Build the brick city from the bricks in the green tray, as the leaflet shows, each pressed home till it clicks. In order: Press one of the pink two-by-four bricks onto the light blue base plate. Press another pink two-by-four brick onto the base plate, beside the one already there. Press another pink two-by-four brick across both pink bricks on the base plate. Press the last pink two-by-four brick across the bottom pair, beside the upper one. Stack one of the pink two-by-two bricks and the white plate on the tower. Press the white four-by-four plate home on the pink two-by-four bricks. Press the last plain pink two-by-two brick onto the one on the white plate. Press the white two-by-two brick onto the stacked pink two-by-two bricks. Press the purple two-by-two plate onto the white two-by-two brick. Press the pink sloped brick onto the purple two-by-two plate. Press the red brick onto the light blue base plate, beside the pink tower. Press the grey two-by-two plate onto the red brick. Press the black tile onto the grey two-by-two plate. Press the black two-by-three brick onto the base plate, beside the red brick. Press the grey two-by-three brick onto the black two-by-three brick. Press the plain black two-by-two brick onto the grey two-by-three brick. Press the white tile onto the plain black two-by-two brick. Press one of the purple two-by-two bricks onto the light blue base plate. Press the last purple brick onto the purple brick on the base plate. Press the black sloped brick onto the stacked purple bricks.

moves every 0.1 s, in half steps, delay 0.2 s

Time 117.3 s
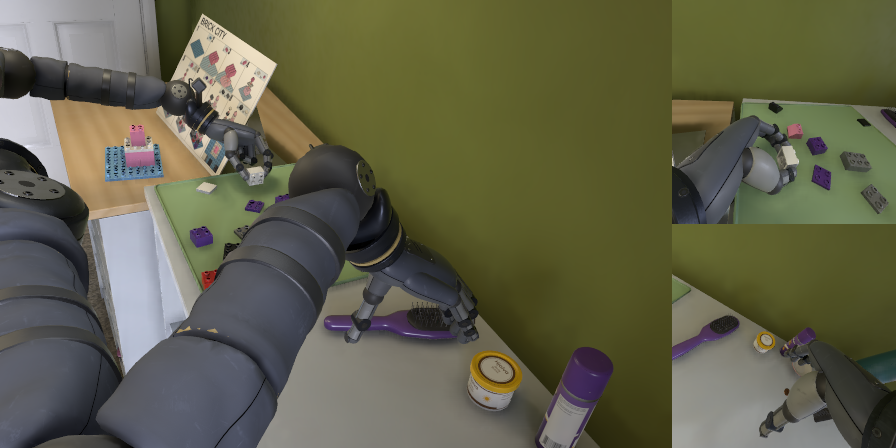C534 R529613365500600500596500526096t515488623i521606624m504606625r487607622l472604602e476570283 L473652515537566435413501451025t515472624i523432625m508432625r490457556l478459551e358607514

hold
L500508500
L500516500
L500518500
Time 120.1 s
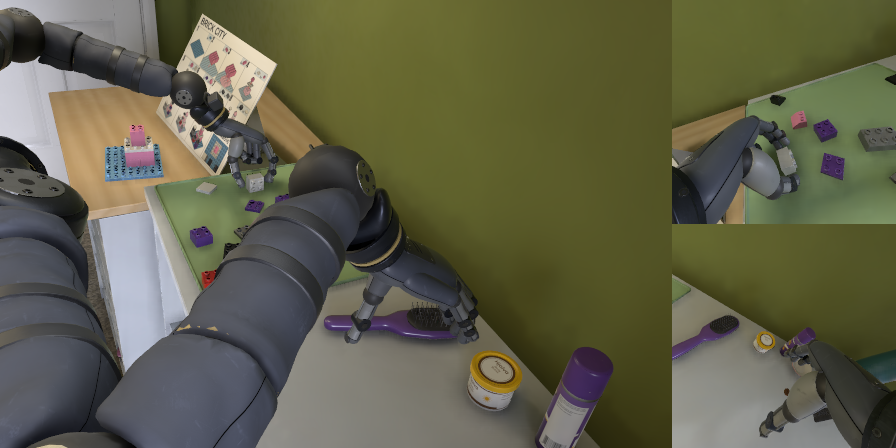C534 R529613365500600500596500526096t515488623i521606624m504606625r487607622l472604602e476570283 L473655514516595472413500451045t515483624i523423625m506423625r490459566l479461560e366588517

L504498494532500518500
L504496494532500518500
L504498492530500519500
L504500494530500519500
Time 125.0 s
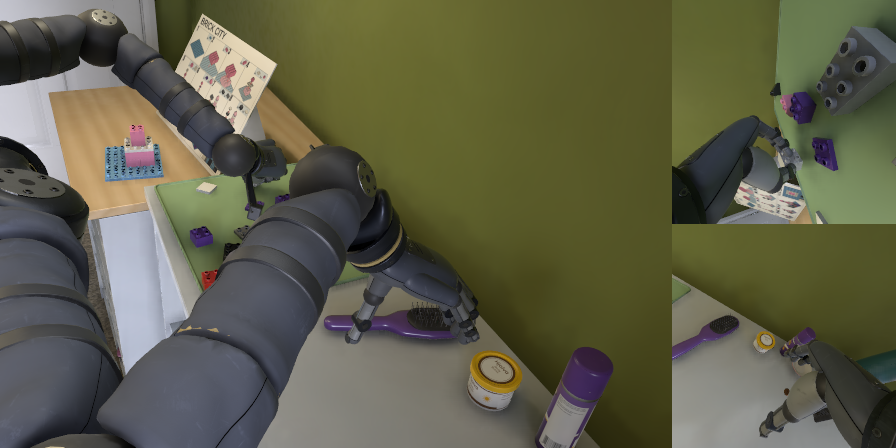C534 R529613365500600500596500526096t515488623i521606624m504606625r487607622l472604602e476570283 L474652512463567564413500450016t516468623i522446622m507429627r490459557l479459552e408583502

L496490506472500481500
L496492506472500481500i501497501r500498499e450494527
L495494504472502481500
L496494506472502481500
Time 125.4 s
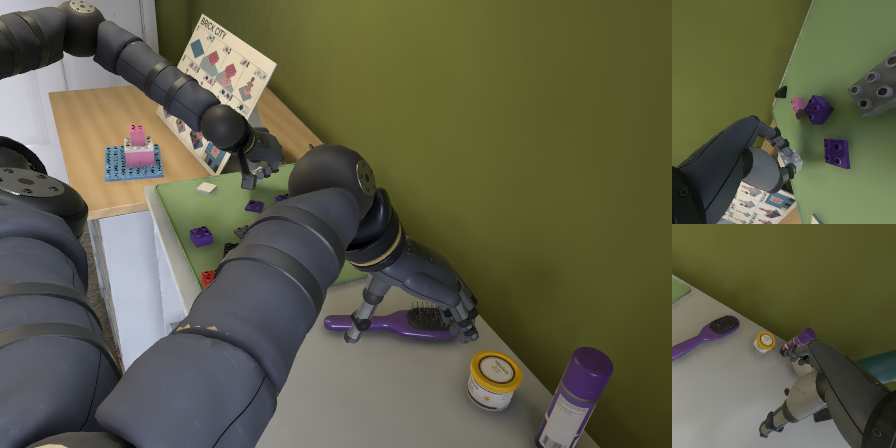C534 R529613365500600500596500526096t515488623i521606624m504606625r487607622l472604602e476570283 L474651513476586546413502450016t516468623i522446622m507429627r490458556l478458551e394582510

L496494506472500481500
L494496507472500481500t499476491i500497501m498527487
L496498506472502481500
L496498508472502481500t499474490i500499501
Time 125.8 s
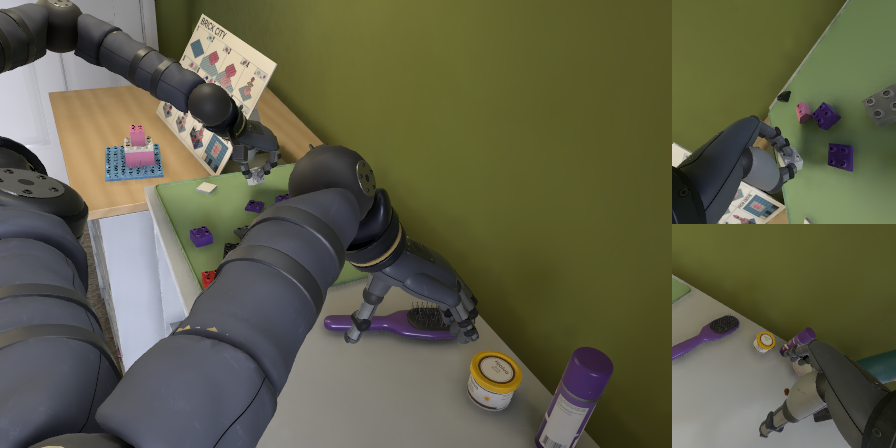C534 R529613365500600500596500526096t515488623i521606624m504606625r487607622l472604602e476570283 L474650513488595529413504450017t517468623i523445622m507429627r490457556l478458551e386583513

L496500508472500481500i499507498m500524489
L494502507472500481500e454510508
L494502507472502481500t499473489i499506497m501525488e460508506
L494504507472502481500t499472488m502527487
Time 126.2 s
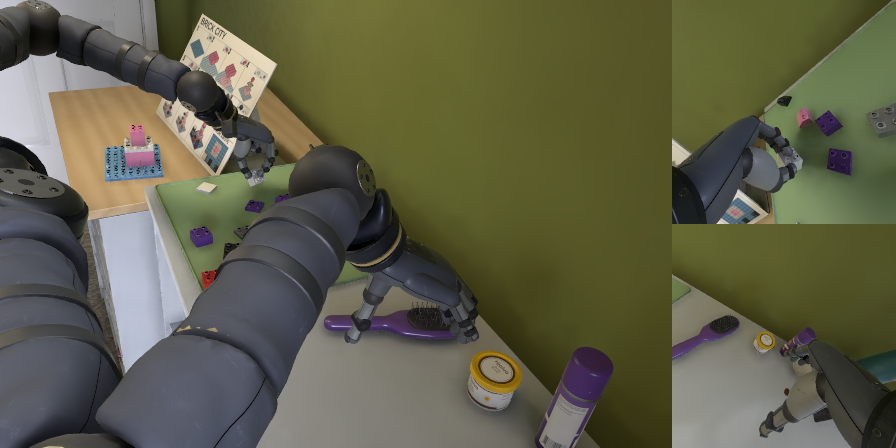C534 R529613365500600500596500526096t515488623i521606624m504606625r487607622l472604602e476570283 L473650514504600506414506450015t517468623i522447622m504430626r490457556l478458551e373586516

L496504506472500481500t499471487
L496504506472500481500t499470487
L496508506472502481500t504471488i500497501m492527487
L496508508472502481500t505485494i499503500m497506500
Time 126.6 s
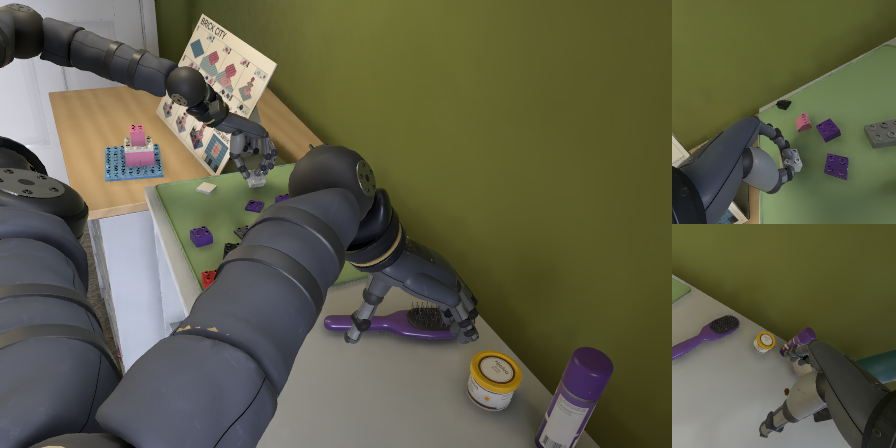C534 R529613365500600500596500526096t515488623i521606624m504606625r487607622l472604602e476570283 L473651514516598487414507449000t513460621i522450620m511440622r490457556l478458551e366588517

L496508506472502481500t506481492i499506499m497508499
L496510506472500481500t501508505i502494504m498497505r500503511l501503509
L496512506472500482500t501506505i502496503m499499503
L496514506475502484500t501504504i501498502m500501502r500502509
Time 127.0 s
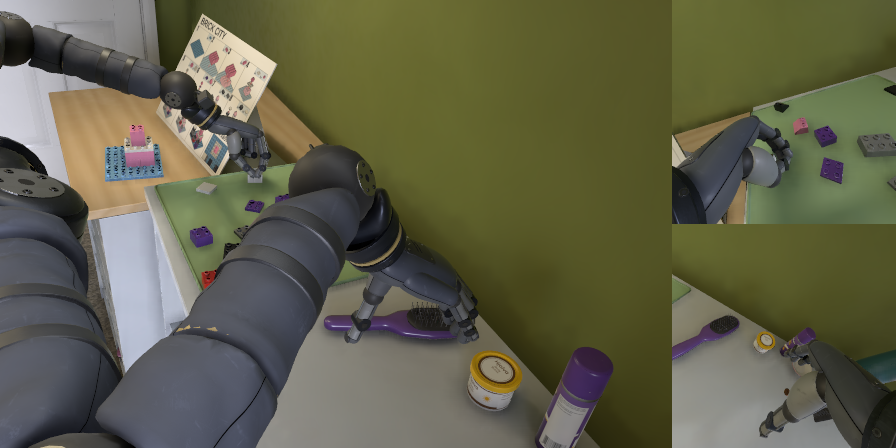C534 R529613365500600500596500526096t515488623i521606624m504606625r487607622l472604602e476570283 L473652514529590467414509449000t514454620i522447622m507446622r490457556l478458551e360592517

L497510503486500490500t501499502i500502501m500503501l500500502
Lt500497500i500504500m500504500
Lt500498500i500504500m500504500
Lt501492497i499504498m499504498r500500499
